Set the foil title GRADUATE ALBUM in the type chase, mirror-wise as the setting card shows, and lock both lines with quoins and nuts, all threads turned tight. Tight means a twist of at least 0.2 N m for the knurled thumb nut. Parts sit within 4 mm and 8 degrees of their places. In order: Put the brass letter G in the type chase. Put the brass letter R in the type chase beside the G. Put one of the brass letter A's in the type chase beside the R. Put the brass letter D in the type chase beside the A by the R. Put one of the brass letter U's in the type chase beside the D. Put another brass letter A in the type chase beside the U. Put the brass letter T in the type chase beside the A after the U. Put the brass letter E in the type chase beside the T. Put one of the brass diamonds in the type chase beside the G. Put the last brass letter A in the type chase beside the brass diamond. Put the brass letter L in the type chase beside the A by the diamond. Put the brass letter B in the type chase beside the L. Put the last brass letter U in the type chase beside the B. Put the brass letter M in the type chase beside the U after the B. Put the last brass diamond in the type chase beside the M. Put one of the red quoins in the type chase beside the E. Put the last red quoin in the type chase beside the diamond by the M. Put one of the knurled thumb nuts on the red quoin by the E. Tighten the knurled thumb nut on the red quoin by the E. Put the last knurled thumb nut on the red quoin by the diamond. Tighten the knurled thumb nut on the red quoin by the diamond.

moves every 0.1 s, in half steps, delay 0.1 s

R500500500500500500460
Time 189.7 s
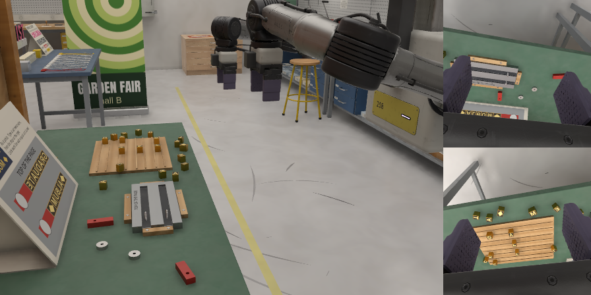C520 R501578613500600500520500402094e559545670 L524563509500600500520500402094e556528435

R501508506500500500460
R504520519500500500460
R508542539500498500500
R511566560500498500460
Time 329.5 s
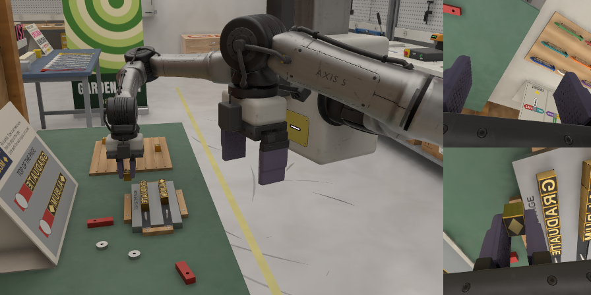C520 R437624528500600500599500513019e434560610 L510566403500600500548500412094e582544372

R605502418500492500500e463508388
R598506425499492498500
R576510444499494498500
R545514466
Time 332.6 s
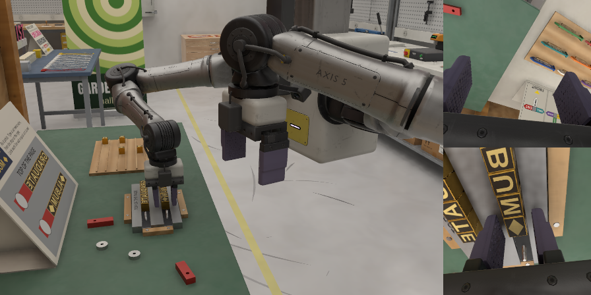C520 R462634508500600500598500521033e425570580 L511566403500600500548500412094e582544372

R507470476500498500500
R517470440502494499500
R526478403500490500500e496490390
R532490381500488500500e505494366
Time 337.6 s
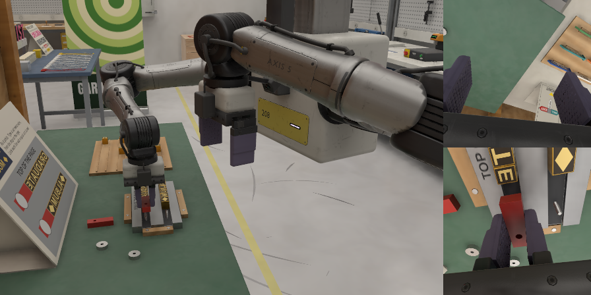C520 R452628495500600499598500521020e424566570 L501566420500600500548500412094e565540372

hold
R500500500
L500502500
R501504502502500499500
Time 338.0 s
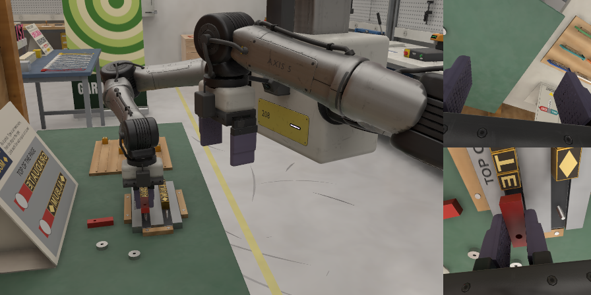C520 R451628495500600499598500521020e424566571 L501566420500600500548500412094e565540373

R501508502
R500508500
R500508500
R500508500
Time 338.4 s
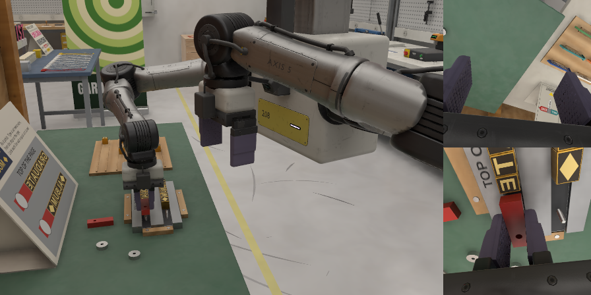C520 R451630496500600500598500521020e424567571 L501566420500600500548500412094e565540372

R500506500
hold
hold
hold
R499506498499502507500
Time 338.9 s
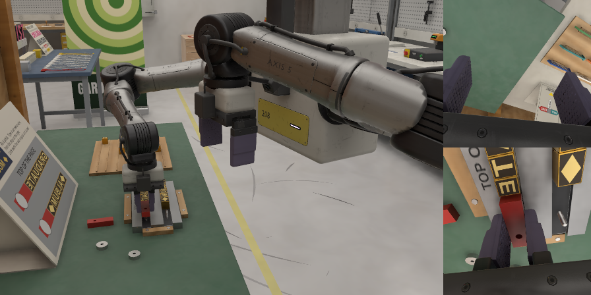C520 R451631496501600500598499521020e424568571 L501566420500600500548500412094e565540372

R499512498500502512500
R502512499499500510500
R500510500498500505500
R501508502499500503500
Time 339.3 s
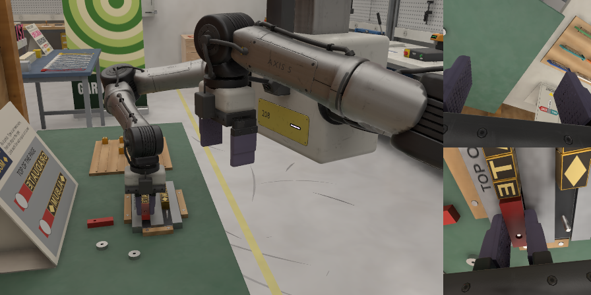C520 R451633495495600500598505520020e424569570 L501566420500600500548500412094e565540372

R503504501
R504502500500500496500
R502504499501500490500
R500506500503500489500
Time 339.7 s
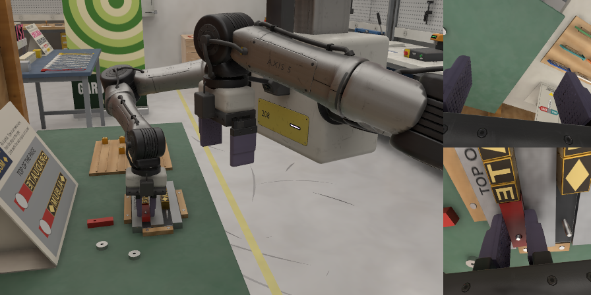C520 R451634495494600499598506520020e424570570 L501566420500600500548500412094e565540372

R498506501
R500504500501500497500
hold
hold
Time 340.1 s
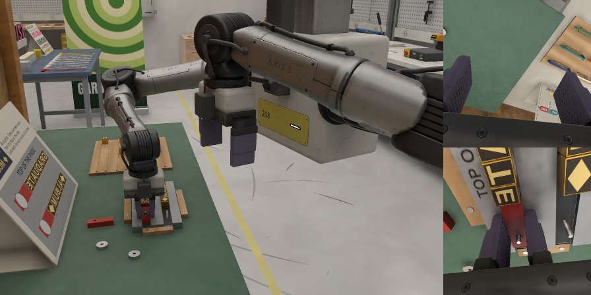C520 R451636495500600500598500520020e425570570 L501566420500600500548500412094e565540372

R500500500500500500514
hold
hold
hold
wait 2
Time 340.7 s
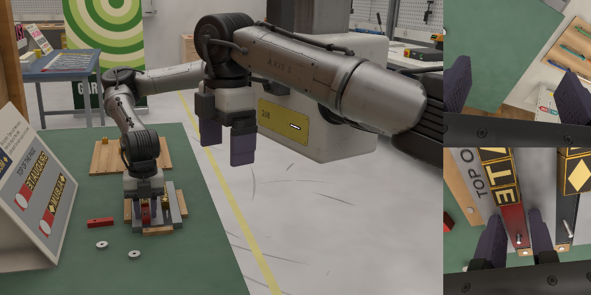C520 R451636495500600500598500520032e425570570 L501566420500600500548500412094e565540372

R500492500
R498478501
R488468500500514500500
R473466497500538500500
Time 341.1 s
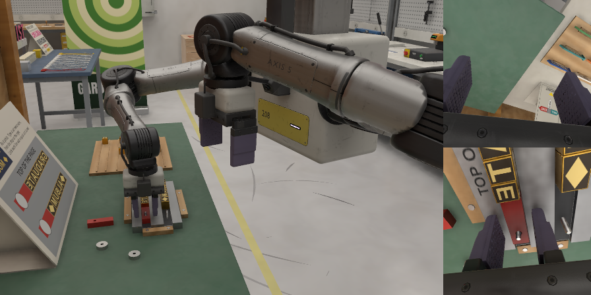C520 R451633495500600500598500519034e424568571 L501566420500600500548500412094e565540372

R459472493500560500500e498482508
R449482492500576500500
R447492491500584500500
R450498493500586500500
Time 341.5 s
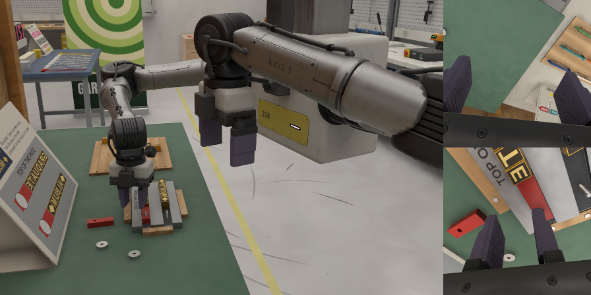C520 R442627494500600500596500471034e424567572 L501566420500600500548500412094e565540373

R450500493500586500500
R448502493500584500500e500500500
R448502493500580500500
R449504492500572500500
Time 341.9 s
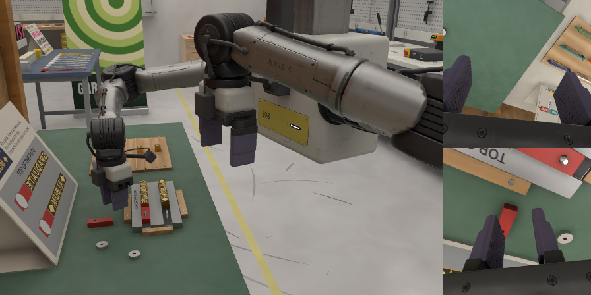C520 R432628493501600501566500425034e424568573 L501566420500600500548500412094e565540373

R459508493500556500500
R473512497500534500500
R486510499499518503500
hold
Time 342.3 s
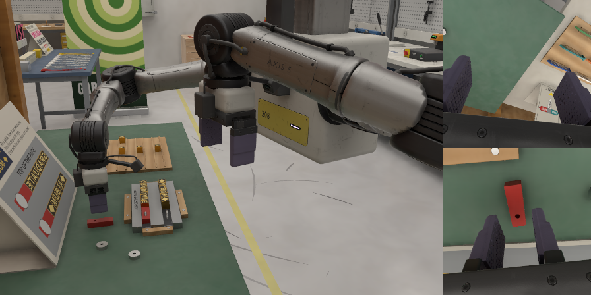C520 R423629492501600500529500404034e424569572 L501566420500600500548500412094e564540373

R499500498500500500500
hold
R500500500
R501504502
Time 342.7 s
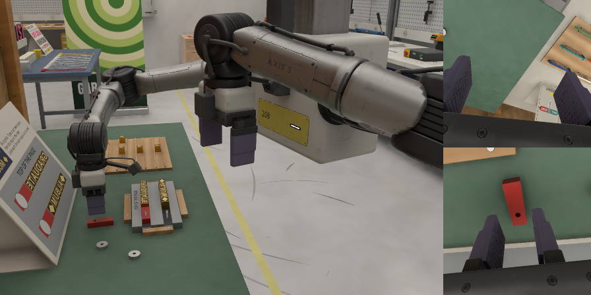C520 R423630491501600500526500404034e424570572 L501566420500600500548500412094e565540373

R501512502
R500524500
R502536499
R503536501
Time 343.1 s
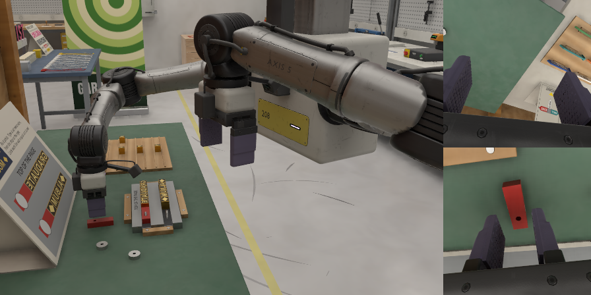C520 R423632492501600500527500404034e425571572 L501566420500600500548500412094e565540373

R503528501
R500516500
R498508501
hold
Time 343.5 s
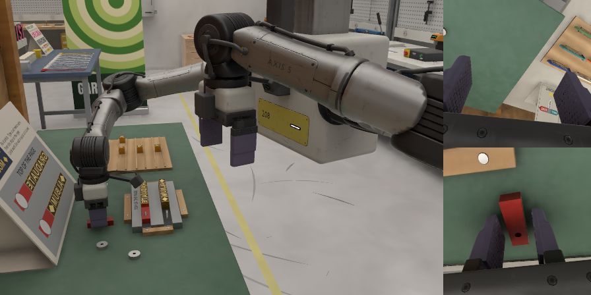C520 R423638491501600500527500404034e425574571 L501566420500600500548500412094e565540373

hold
hold
R500500500500500500476
hold
hold
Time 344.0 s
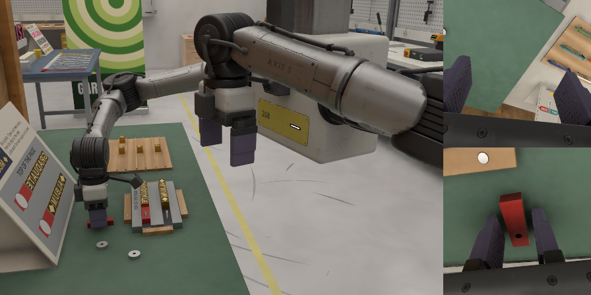C520 R423639492501600500527500404033e425575571 L501566420500600500548500412094e565540373

hold
hold
hold
R500492500
R500476500
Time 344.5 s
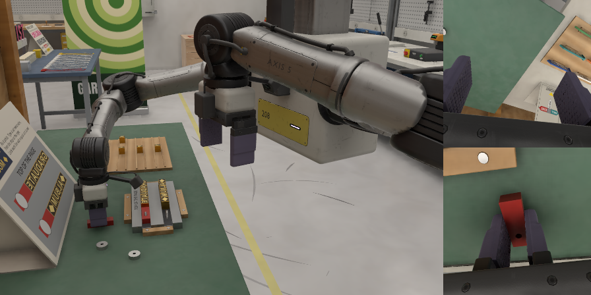C520 R423639492501600500527500404020e425575571 L501566420500600500548500412094e565540373

R503456501500496500500e496474505
R510440501500488500500e494462506
R527444503500472500500
R552464507500450500500
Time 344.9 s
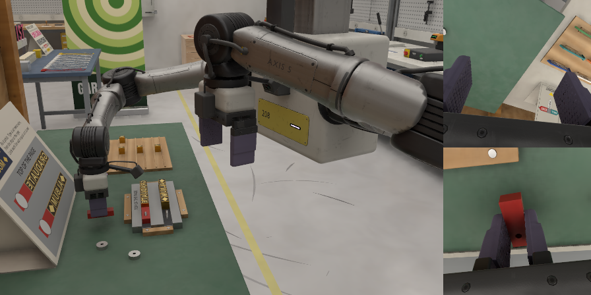C520 R424630492500600500530500405020e425570572 L501566420500600500548500412094e565540372

R570482511500434500500
R571492513500426500500
R568498510500420500500e499492498
R565500510500420500500e499492494
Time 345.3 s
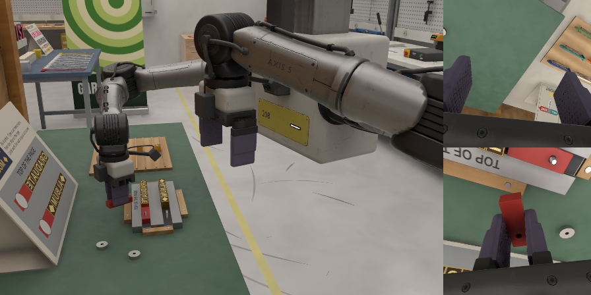C520 R437625494500600500569500428020e424567574 L501566420500600500548500412094e565540372

R565500510500420500500e499492489
R569500512502420499500
R569500512502426499500
R568506510500436500500
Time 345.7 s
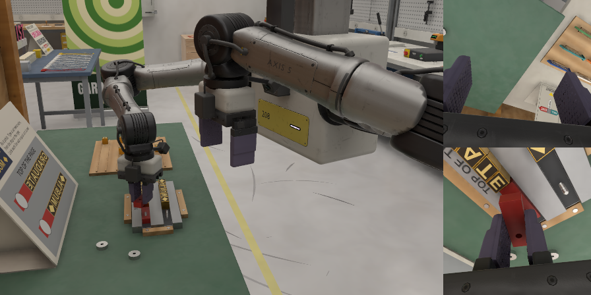C520 R452625496499600500598500481020e424565572 L501566420500600500548500412094e565540373

R554512506499450498500
R535514506499470498500 L500500500
R515512503500486500500
R505506502500494500500
